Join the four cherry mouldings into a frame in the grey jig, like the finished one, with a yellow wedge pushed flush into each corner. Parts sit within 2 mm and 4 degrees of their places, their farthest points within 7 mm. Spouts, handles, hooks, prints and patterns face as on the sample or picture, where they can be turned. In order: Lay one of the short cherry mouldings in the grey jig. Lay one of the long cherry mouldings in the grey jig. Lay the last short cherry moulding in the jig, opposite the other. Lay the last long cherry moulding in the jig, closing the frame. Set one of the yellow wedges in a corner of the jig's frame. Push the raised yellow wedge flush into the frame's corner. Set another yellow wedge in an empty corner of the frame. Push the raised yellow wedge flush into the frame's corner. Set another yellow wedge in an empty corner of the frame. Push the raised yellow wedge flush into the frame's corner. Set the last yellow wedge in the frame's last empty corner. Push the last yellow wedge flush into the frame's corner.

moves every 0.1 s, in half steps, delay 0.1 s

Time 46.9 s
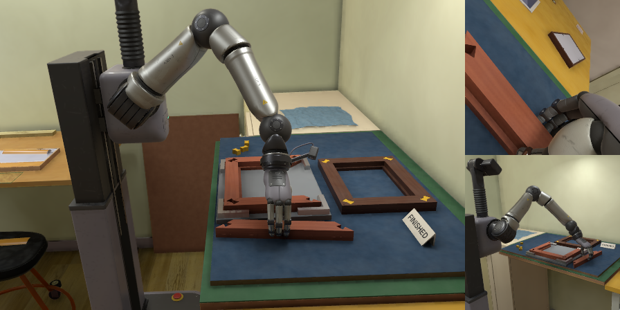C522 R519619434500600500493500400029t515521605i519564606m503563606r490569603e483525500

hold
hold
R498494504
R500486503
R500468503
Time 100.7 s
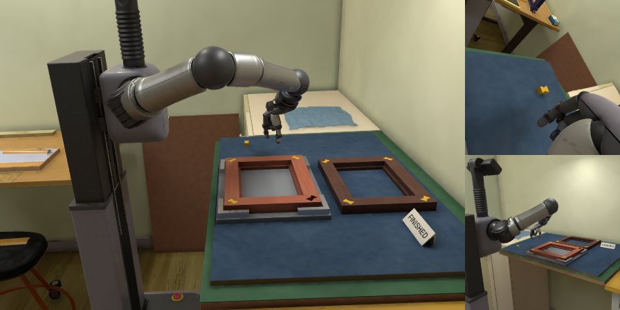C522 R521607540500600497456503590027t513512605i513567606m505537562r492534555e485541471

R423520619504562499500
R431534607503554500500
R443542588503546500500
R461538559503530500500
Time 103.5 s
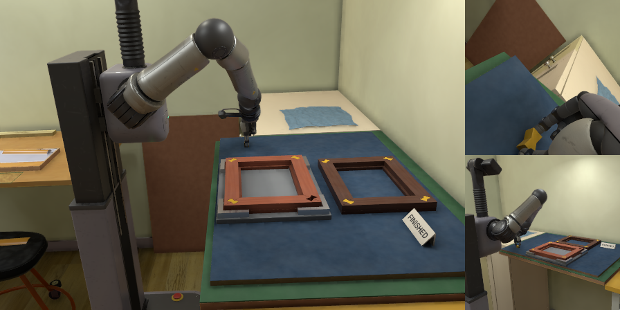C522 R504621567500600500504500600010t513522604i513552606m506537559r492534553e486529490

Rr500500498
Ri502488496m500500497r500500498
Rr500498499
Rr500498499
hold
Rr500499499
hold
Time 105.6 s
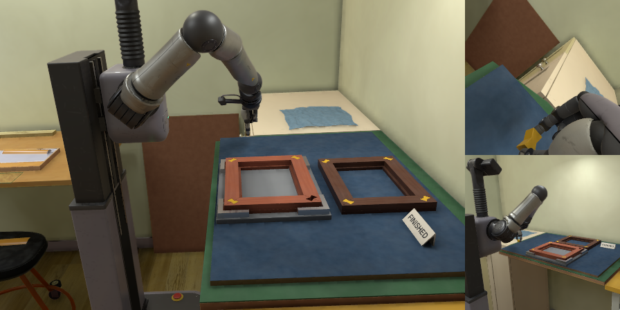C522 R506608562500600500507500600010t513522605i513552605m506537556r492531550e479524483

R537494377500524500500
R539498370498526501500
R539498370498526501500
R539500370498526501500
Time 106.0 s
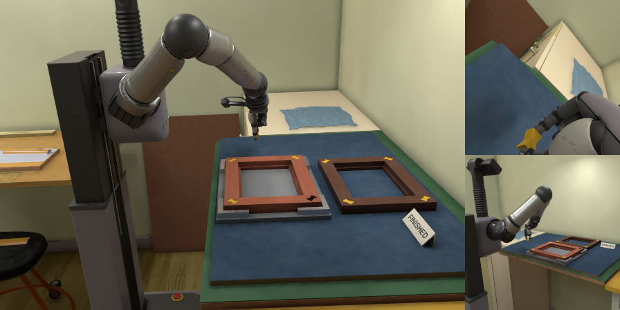C522 R512607542500600500520500598010t513522605i513552605m506537556r492531550e471526468

R540498371500526500500e443532425
R541500370499526498500e444536432
R540498368499526498500
R540500368497526500500
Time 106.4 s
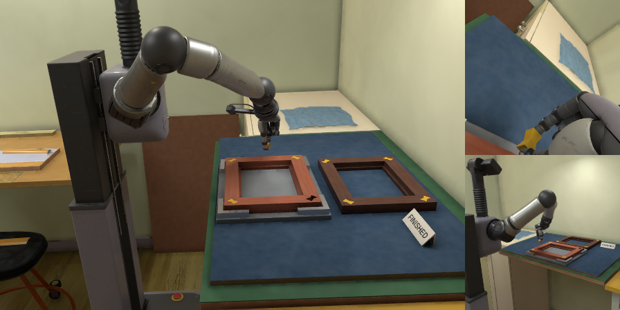C522 R518607520500600501535499594010t513522605i513552605m506537556r492531550e461531455

R539498370498526501500
R540500371498526501500
R540500371498526501500
R541500370497526500500
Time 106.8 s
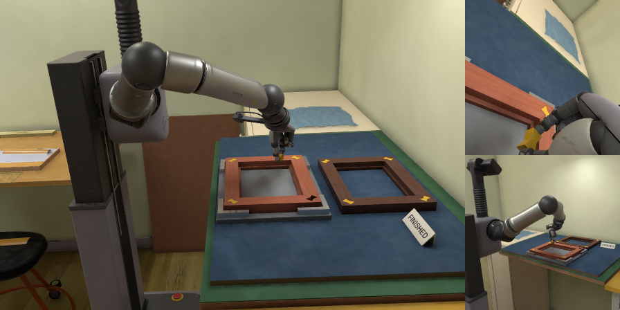C522 R525607498500600501549500587010t513522605i513552605m506537556r492531550e453537447

R540498368499526498500
R540498368499526498500
R538500372499526498500
R534510386498524501500
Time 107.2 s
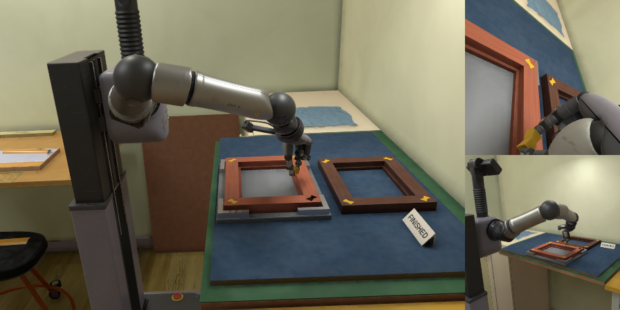C522 R532607475500600501561500579010t513522605i513552605m506537556r492531550e450542444

R529518404498520501500
R521520432498514501500
R513516460
R506508482499504498500
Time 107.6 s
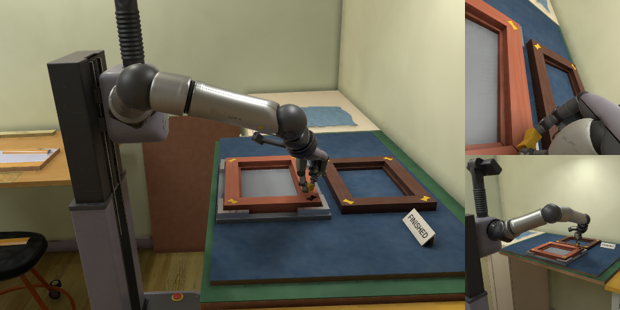C522 R537609458499600500570500571010t513522605i513552605m506537556r492531550e452546443

hold
hold
hold
hold
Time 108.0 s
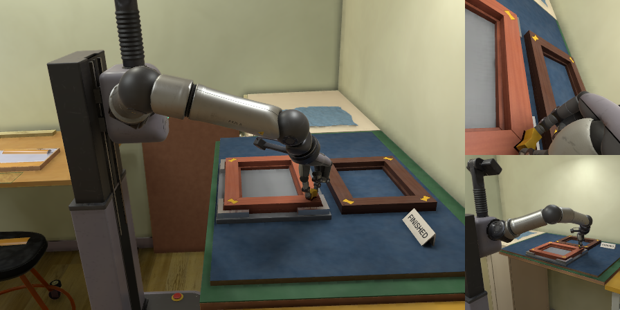C522 R538611455500600500572500570010t513522605i513552605m506537556r492531550e452547443

hold
hold
R500498503
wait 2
R501498504
R501500504500500503500
hold
R500502503
R500502503
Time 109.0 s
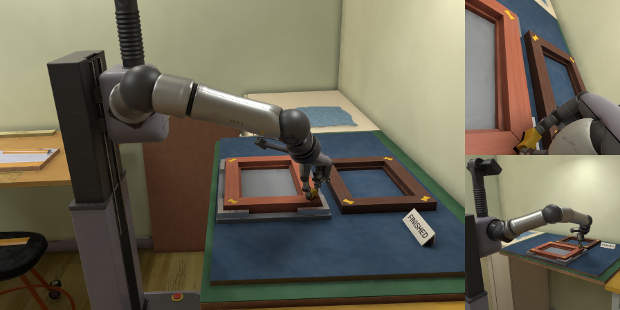C522 R538611455499600500572501570010t513522605i513552605m506537556r492531550e453546443

R498502501
R498504501
R498504501
R500506503
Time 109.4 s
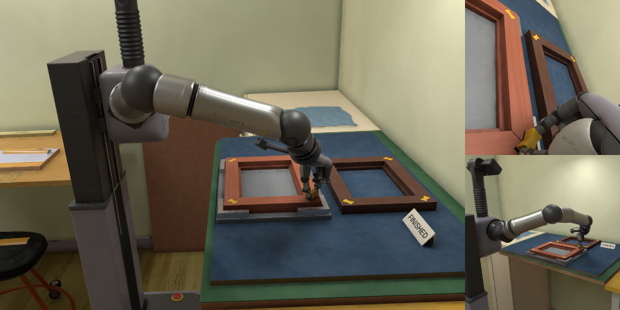C522 R538611455499600500572501570010t513522605i513552605m506537556r492531550e453546443

R500504503
hold
hold
R498504501t501507499i501494499
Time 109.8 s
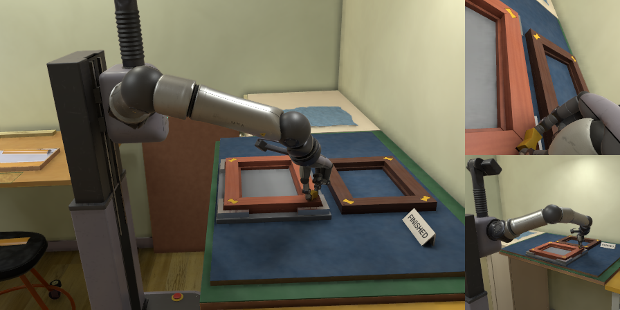C522 R538612455499600500572501570010t512522605i513552605m506537556r492531550e454547443

Rt501500500i500500501
R500498503t500498500i500501500
R501488504501500502500t500497500i500502499
R505482506t500496500i500504499
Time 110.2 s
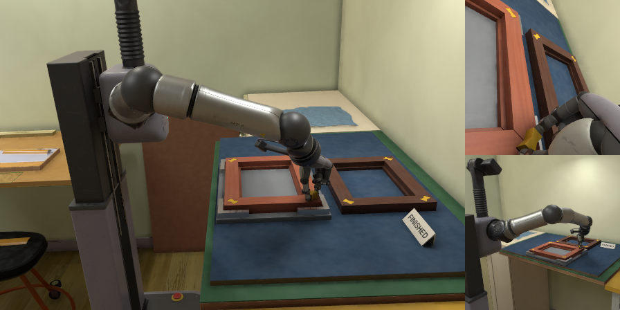C522 R538612455499600500572501570012t513520605i513553606m506537556r492531550e453547443

R509476511504500502500t500493500i500510500m500500502r500501502
R516480518t500491500i500512500r500501504
R521488524504500502500t500494500m500500505
R522496526t500498500r500501503
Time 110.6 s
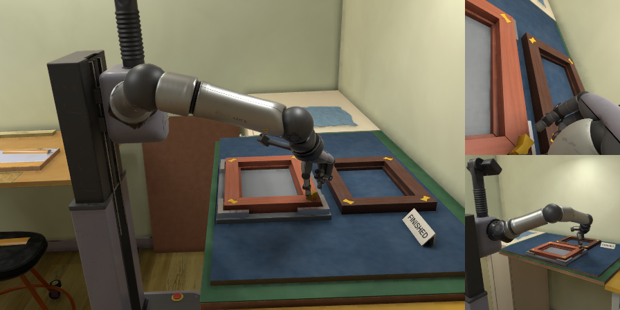C522 R540609457498600502572500570023t512514605i513562606m506537557r492532551e455545444

R519500523m500500504r500501502
R513502515r500501502
hold
hold
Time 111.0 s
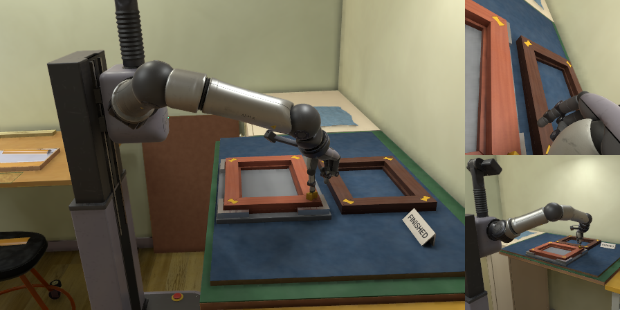C522 R543609460497600503572500570028t512511605i513567605m506537562r492533555e459545446

hold
hold
Rt500501499
R498500501
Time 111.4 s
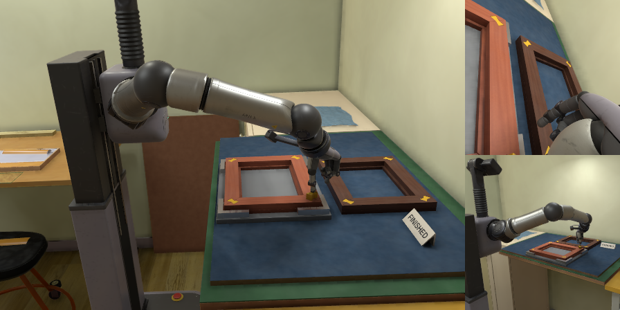C522 R543609460497600503572500570028t512511605i513567605m506537562r492534555e459545446

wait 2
R498500501
R498504501t500500501
R497508503
R497514503
R498518501
R499524498
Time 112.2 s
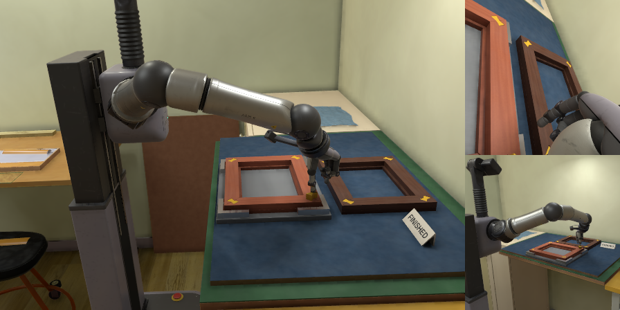C522 R543609461498600503572500570027t512512604i513567605m506537562r492534555e459545446

R499526498t502501500
R499530498
R499532498
R500532500
